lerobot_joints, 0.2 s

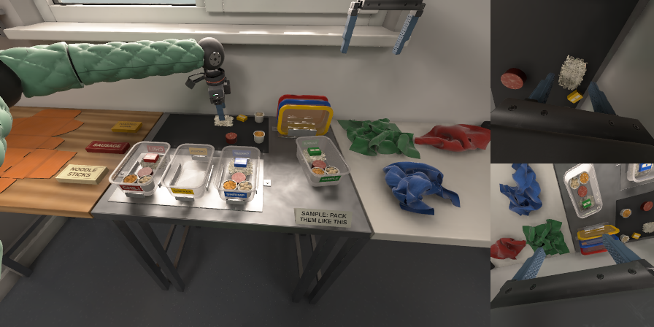R joints 125 49 -102 105 -65 99 -125, 710 -245 1138, 0 0 -100, 0 100 0, 110. L joints 99 40 -98 98 91 -79 -26, 848 152 881, 15 -7 -99, 98 12 14, 65. Torso joints 502. Head 5 42. Camera 146 6 1267, 73 6 -68, 8 -100 0
{"right_j1.pos": 124.6, "right_j2.pos": 49.1, "right_j3.pos": -101.7, "right_j4.pos": 104.6, "right_j5.pos": -65.1, "right_j6.pos": 98.5, "right_j7.pos": -124.9, "right_grip.pos": 100, "left_j1.pos": 99.0, "left_j2.pos": 40.4, "left_j3.pos": -97.8, "left_j4.pos": 97.7, "left_j5.pos": 91.1, "left_j6.pos": -78.5, "left_j7.pos": -25.8, "left_grip.pos": 59, "t1.pos": 502.2, "pan.pos": 4.7, "tilt.pos": 42.1}

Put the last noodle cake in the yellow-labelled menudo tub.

{"right_j1.pos": 124.6, "right_j2.pos": 49.0, "right_j3.pos": -101.7, "right_j4.pos": 104.5, "right_j5.pos": -65.1, "right_j6.pos": 98.5, "right_j7.pos": -125.0, "right_grip.pos": 100, "left_j1.pos": 98.1, "left_j2.pos": 40.5, "left_j3.pos": -97.8, "left_j4.pos": 97.5, "left_j5.pos": 90.8, "left_j6.pos": -77.9, "left_j7.pos": -29.1, "left_grip.pos": 56, "t1.pos": 502.1, "pan.pos": 4.7, "tilt.pos": 42.1}
